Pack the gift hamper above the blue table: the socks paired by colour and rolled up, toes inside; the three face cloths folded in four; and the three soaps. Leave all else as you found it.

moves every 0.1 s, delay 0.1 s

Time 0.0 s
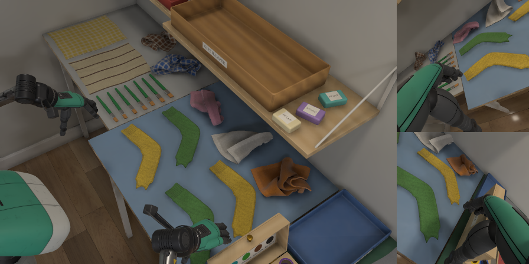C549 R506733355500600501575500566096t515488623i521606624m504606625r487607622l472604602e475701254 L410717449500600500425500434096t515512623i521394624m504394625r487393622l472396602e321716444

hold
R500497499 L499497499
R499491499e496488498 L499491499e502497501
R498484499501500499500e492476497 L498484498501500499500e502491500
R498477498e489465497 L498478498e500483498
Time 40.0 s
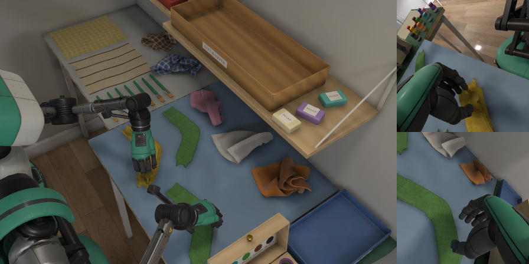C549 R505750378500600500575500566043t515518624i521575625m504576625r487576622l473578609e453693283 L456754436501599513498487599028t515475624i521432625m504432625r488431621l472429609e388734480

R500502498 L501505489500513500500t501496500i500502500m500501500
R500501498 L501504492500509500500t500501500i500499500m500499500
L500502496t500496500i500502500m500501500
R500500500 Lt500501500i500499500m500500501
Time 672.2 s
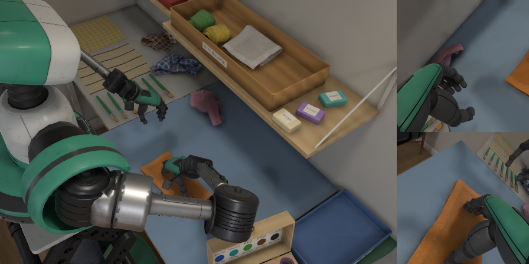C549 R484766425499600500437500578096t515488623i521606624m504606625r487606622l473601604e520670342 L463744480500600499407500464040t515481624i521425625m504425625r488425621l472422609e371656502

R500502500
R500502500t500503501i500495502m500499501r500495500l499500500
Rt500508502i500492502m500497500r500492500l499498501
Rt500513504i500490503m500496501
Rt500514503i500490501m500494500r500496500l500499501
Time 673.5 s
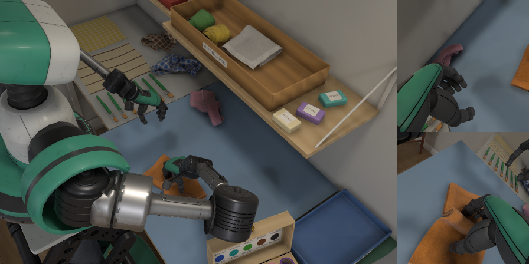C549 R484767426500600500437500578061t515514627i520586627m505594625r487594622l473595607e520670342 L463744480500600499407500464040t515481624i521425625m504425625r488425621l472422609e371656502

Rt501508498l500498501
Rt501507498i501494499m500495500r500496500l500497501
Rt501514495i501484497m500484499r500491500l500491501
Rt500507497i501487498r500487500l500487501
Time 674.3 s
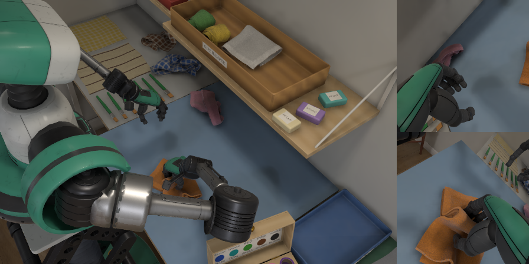C549 R484767426499600500437499578037t516524624i521573625m504578625r487579622l473582610e520670342 L463744480500600499407500464040t515481624i521425625m504425625r488425621l472422609e371656502

Rt500484500i500513500m500508500l500504500
Rt500489500i500509500m500505500l500503500
Rt500492499i500507499m500503500
hold
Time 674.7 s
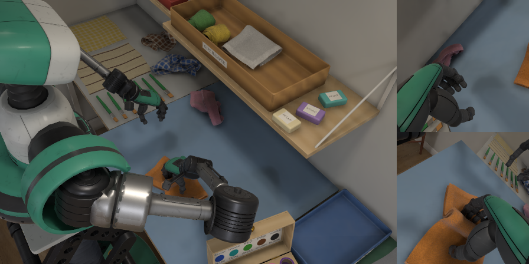C549 R484767426499600500437499578065t515507624i521587626m504587625r487586622l473588610e520670342 L463744480500600499407500464040t515481624i521425625m504425625r488425621l472422609e371656502

R500502500t500501500i500501500r500497500l500497500
Rt500512501i500495501m500497500l500496500
Rt501521500i500490501m500495500
Rt501526498i500487500m500493500r500498500
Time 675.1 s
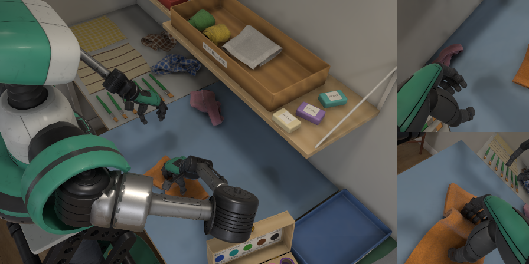C549 R484767426499600500437499578067t515506624i521588625m504587625r487584622l473585610e520670342 L463744480500600499407500464040t515481624i521425625m504425625r488425621l472422609e371656502

Rt501521497i500487499m500492500r500496500l499497500
Rt501514497i500488498m500490499r500491500l500492500
R501502499t500504499i500492499m500491499r500489500l500489500
Rt500498501m500493500r500490500l500491500
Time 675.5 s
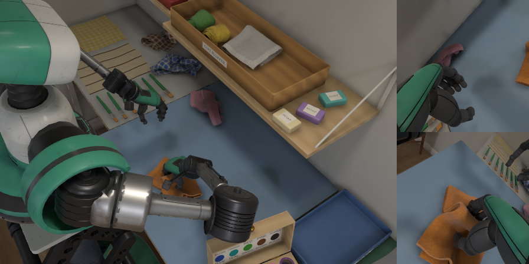C549 R484767426499600500437499578026t516533622i521572624m504576624r487577622l473579610e520670342 L463744480500600499407500464040t515481624i521425625m504425625r488425621l472422609e371656502

R500502499t499496502r500493500l500493500
Rt499495502m500497501r500495500l500495500
Rr500496500
R501503499i500500501m500498501l500497500
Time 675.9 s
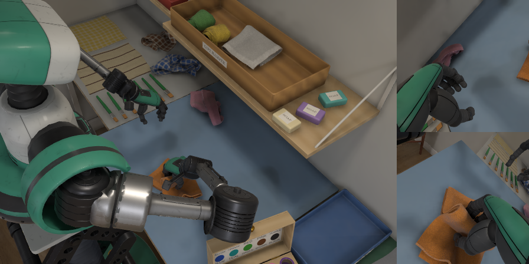C549 R484767426499600501437499578025t516530623i521569624m504571625r487568622l473569610e520670342 L463744480500600499407500464040t515481624i521425625m504425625r488425621l472422609e371656502

Rt500496500m500499500l500499500
R501502499t500493501i500503501m500502500r500504500l500504500
Rt499490501i501506500m500505500r500508500l500509500
Rt499490501i501507500m500506500r500509499l500510500
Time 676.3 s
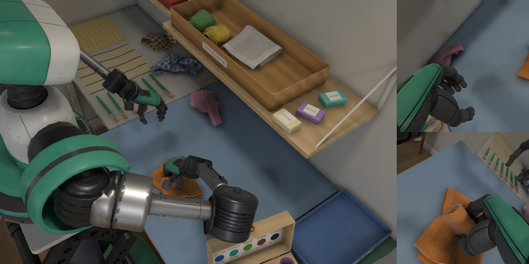C549 R484767426499600500437499578031t515525624i521570625m504572625r487570622l473572610e520670342 L463744480500600499407500464040t515481624i521425625m504425625r488425621l472422609e371656502

Rt499491501i500507501r500507499
Rt500492501i500506501m499504501
hold
Rt500495500i500504500
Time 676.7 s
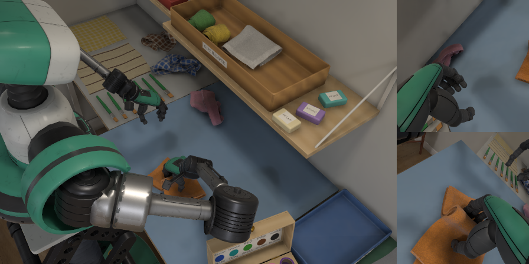C549 R484767426500600500437499578044t515517625i521576626m504576625r487577621l473579610e520670342 L463744480500600499407500464040t515481624i521425625m504425625r488425621l472422609e371656502

Rt500502500i500499500r500495500l500496500
R500502499t501510499i500495500m500498500r500493500l500494500
Rt501518497i500491499m500496499
Rt502524494i500488498m501494499
Rt502520494i500489497m501493499r500498500l500497500
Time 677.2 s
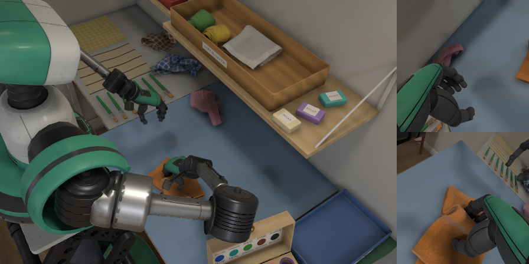C549 R484767426499600500437499578028t515529623i521570625m504574624r487570621l473573610e520670342 L463744480500600499407500464040t515481624i521425625m504425625r488425621l472422609e371656502

Rt501510497i500493498r500497501l500496500
Rt500506499i500494499m500495500r500496501l500495500
R501502499t500504500r500496500
Rt500501501i500496500r500497500l500497500
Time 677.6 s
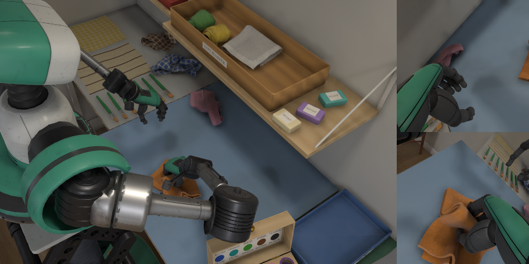C549 R484767426499600500437499578011t516540620i521564624m504568624r487567622l473568610e520671342 L463744480500600499407500464040t515481624i521425625m504425625r488425621l472422609e371656502

Rt500499501i500497500r500497500l500497500
R500503499t500497501i500498500r500497500l500497500
Rt499496501r500497500l500497500
Rt499496501i500499500l499499500
R501502498t499495502i500501501m500500501r500501500l499501500
Rt499494502i500500501m500497501
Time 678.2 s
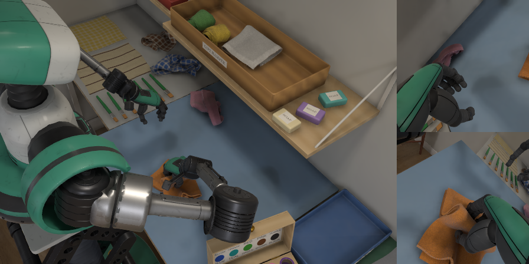C549 R484767426499600501437499578014t516536622i521563625m504566624r487562622l473564610e520671342 L463744480500600499407500464040t515481624i521425625m504425625r488425621l472422609e371656502

Ri500502501m500502501r501500500
Rt501505499i500497499m500499500r500497500l500498500
Rt501514496i500493498m500497499l500497500
Rt502520493i499489496m500495498
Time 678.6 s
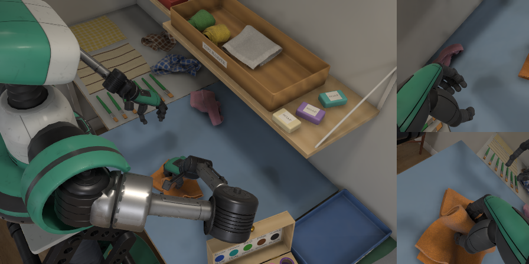C549 R484767426499600501437499578017t515533623i521563625m504566625r488562622l472565610e520671342 L463744480500600499407500464040t515481624i521425625m504425625r488425621l472422609e371656502

hold
Rt502515494m500496499
hold
Rr500499500l500499500
Ri500490497
hold
Rm500496499r500499500
Rt502515494
R500503499
hold
Rr500499500l500499500
Ri500490497
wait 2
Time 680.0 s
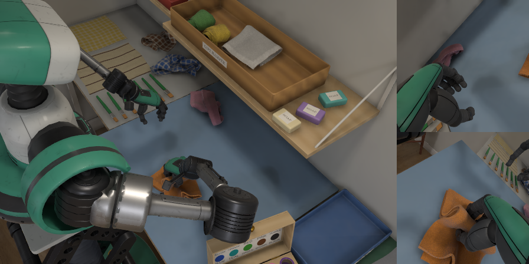C549 R484767426499600501437499578008t515540622i521561624m504563624r487560622l472561610e520671342 L463744480500600499407500464040t515481624i521425625m504425625r488425621l472422609e371656502

R500496499
R500489499m500496499
R500480500
R500473500i499489497
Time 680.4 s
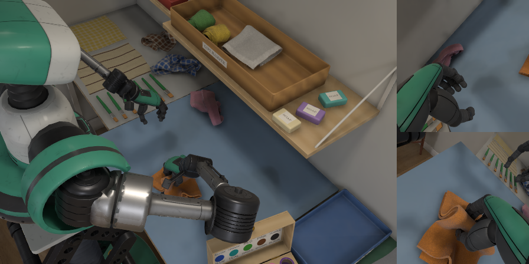C549 R484763426499600500437500578007t515540622i521561625m504563624r487560622l472561610e520668341 L463744480500600499407500464040t515481624i521425625m504425625r488425621l472422609e371656502

R501470500500504500500t502516494r500499500
R501469501500508500500e505477493
R504469502499513500500m500496499r501498499l500499500e504477493
R507469504499516500500t502517493i500489496m500495499
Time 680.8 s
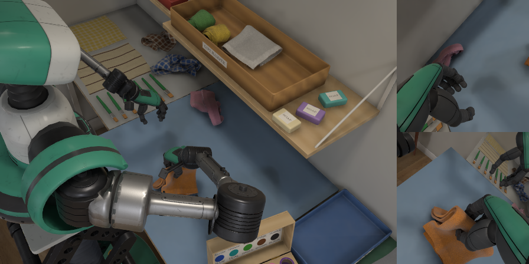C549 R485752426500600500443499582007t515540623i521561625m504563624r487559622l472561610e522662338 L463744480500600499407500464040t515481624i521425625m504425625r488425621l472422609e371656502

R511470505500518499500
R513470506500518499500i499488496
R513469506500518500500l500499500
R513468506500518500500
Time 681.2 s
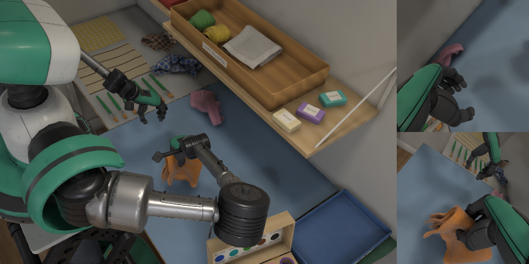C549 R490737428500600500469500595007t514540623i520560625m504562625r488558621l472559610e522655332 L463744480500600499407500464040t515481624i521425625m504425625r488425621l472422609e371656502

R512467505500518500500r500498500
R512465504500518500500
R510464502502518499500e499488489
R509463501504517499500m500495498e498489489
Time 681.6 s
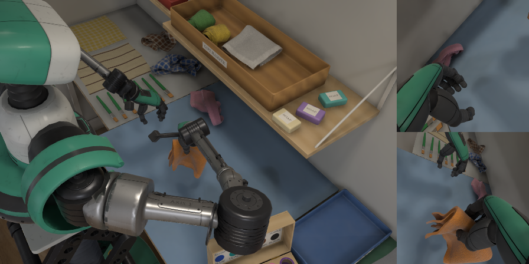C549 R495724430500600500492500600007t513540623i520560625m504562625r488558622l472559610e522652329 L463744480500600499407500464040t515481624i521425625m504425625r488425621l472422609e371656502

R508461500505517499500e498488487
R508460500505517499500
R508458499505517499500
R508457499505517499500
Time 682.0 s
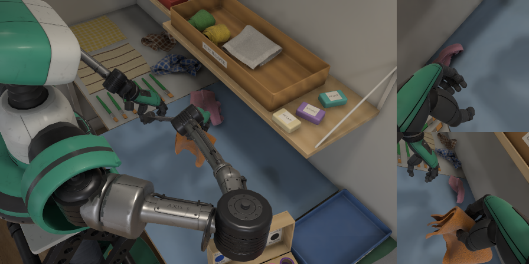C549 R498708430503600507517492598007t513540622i520560625m504562625r488558622l472559610e521647324 L463744480500600499407500464040t515481624i521425625m504425625r488425621l472422609e371656502

R508458499504517499500
R507457499504517499500
R507457499505516498500e499484501
R508456499506516497500e498480501
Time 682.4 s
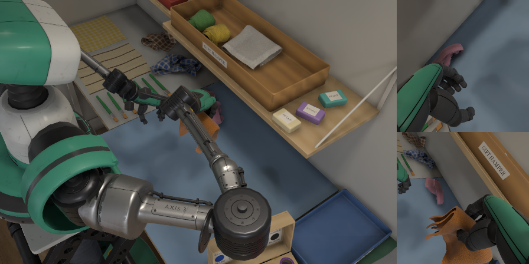C549 R502689430507599513540485590007t513540622i520560625m504562625r488558622l472559610e521643321 L463744480500600499407500464040t515481624i521425625m504425625r488425621l472422609e371656502

R508453499507514495500t505517493
R507452498507512494500
R507449498508511493500
R507449497508511493500
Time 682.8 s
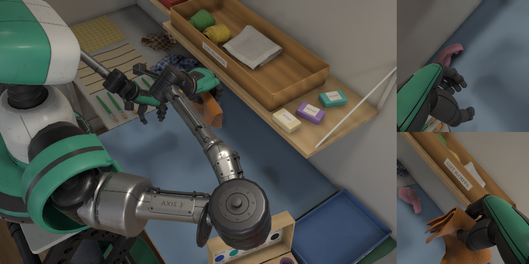C549 R506666430519596523557471577006t512540622i520560625m504562625r488558622l472559610e519633322 L463744480500600499407500464040t515481624i521425625m504425625r488425621l472422609e371656502

R508451497508511493500e495480503
R509455498507511494500e495480505
R511461499506511494500e497484506
R515468501505511496500e498487507
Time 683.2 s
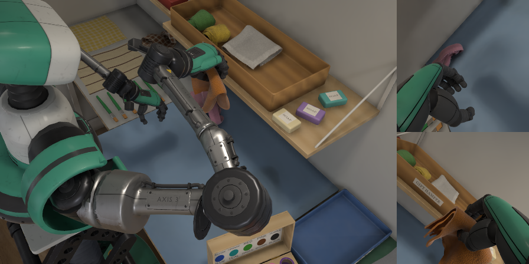C549 R510647429531591528565458563006t512540622i520560625m504563625r488558622l472559610e518626323 L463744480500600499407500464040t515481624i521425625m504425625r488425621l472422609e371656502

R525473505500509501500
R534477511495507507500
R541480516493507510500
R544485519492507510500
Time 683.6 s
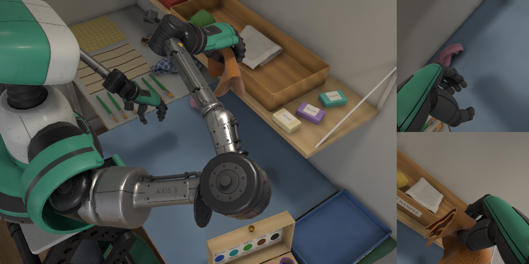C549 R523637433527594521575466557006t512540622i520560625m504562625r488558622l472559610e517622329 L463744480500600499407500464040t515481624i521425625m504425625r488425621l472422609e371656502

R542493519491505511500e500493528
R537501518491503512500e500496528
R532512517491502513500e500499528
R528522515491501513500e501504527
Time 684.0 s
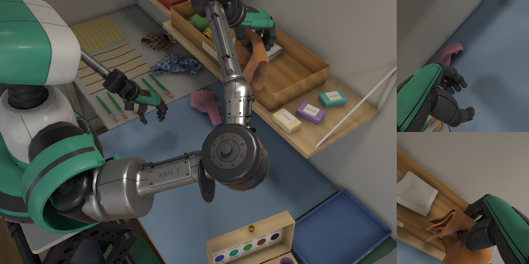C549 R538638440510599506582488556006t512540622i520560625m504562624r488557622l472559610e518620342 L463744480500600499407500464040t515481624i521425625m504425625r488425621l472422609e371656502

R520526511492500512500
R513528507493500511500
R507528504494500509500t505518493
R504527502495501507500
